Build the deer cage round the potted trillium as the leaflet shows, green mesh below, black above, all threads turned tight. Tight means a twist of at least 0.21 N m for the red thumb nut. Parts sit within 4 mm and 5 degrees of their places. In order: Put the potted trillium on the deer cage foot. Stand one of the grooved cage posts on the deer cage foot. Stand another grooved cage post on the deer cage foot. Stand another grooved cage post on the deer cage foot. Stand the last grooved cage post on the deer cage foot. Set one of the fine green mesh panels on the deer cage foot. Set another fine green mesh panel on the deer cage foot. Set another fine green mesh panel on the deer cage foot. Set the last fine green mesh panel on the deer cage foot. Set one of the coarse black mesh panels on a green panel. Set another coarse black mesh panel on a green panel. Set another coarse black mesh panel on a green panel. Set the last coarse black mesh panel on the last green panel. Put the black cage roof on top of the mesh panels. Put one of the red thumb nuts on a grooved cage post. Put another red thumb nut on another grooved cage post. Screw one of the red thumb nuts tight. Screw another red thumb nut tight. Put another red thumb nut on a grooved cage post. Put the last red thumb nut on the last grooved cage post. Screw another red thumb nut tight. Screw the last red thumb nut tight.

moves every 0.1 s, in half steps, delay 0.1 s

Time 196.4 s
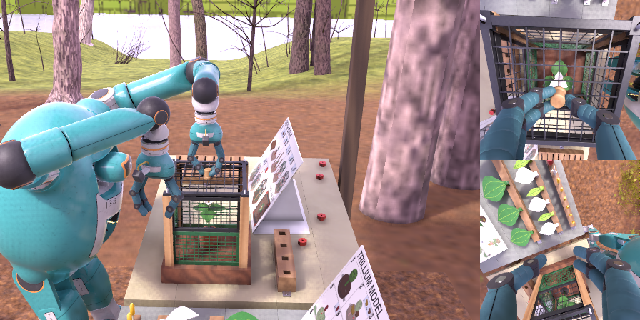C524 R455657533500600500406500533040t500471645i512528646m488528647e393613493 L480668613503600498400503501011t500513645i512485646m488487646e470618688

Lt500483493i500515494m500514495
Lt500494498i500505498m500505498
L500502502t500501500i500499500m500499500
L500500502t500502500i500498500m500498500
L500496500t500503500i500497500m500497500
L500478500t500504500i500496500m500496500
L500460500t500513500i500488500m500487500
L498462504i500490500m500489500
L496470510i500493500
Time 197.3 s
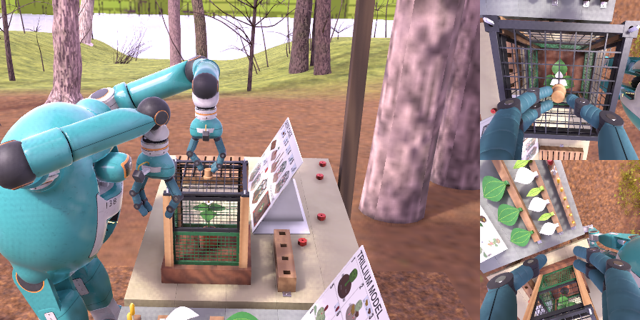C524 R455657533500600500406500533040t500471645i512528646m488528647e393613493 L480664613503600498400503501024t500520645i512479647m488480647e469616688

L493470530
L487470554502500502500
L482476577504500504500e480486567
L480484589e476492577
L482494577502502502500e478498569
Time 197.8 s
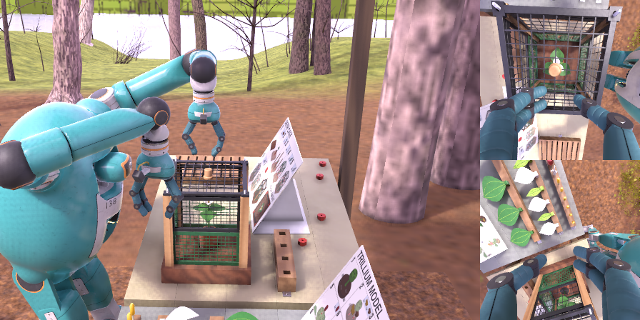C524 R455657533500600500406500533040t500471645i512528646m488528647e393613493 L477656625502600499400502501040t500529645i512472647m488472647e466612697

L487502554502500504500
L495504526
L498500506502500500500
hold
hold
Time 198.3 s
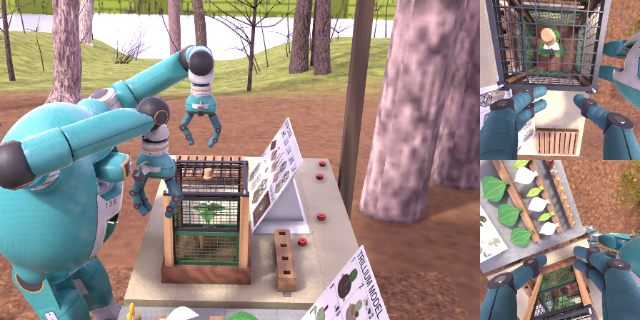C524 R455657533500600500406500533040t500471645i512528646m488528647e393613493 L474656637500600500400500501040t500529645i512472647m488472647e462612709

B500500501
B501503507
B503509519
B504516533
B506522545
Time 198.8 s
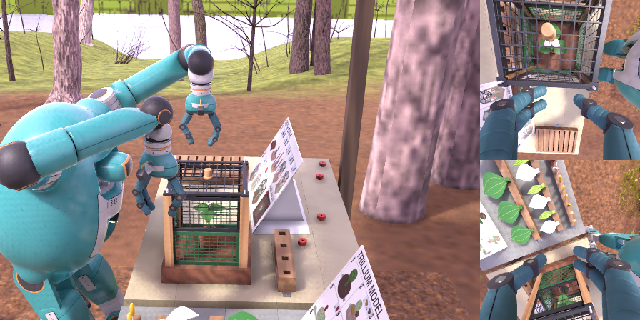C524 R457658536500600501405500531040t500471645i512528646m488528647e397613495 L474655640500600501400500498040t500529645i512472647m488472647e461612712

B507527555
B508530564
B508533569
B508534571
B508535573
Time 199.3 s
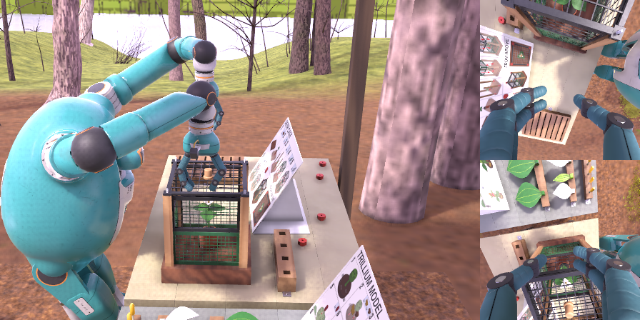C524 R480658571500600500400500510040t500471645i512528646m488528647e430613518 L474656677500600501403500477040t500529645i512472647m488472647e445612743

B508533570
B508531564
B507527558
B506522548
B505517536
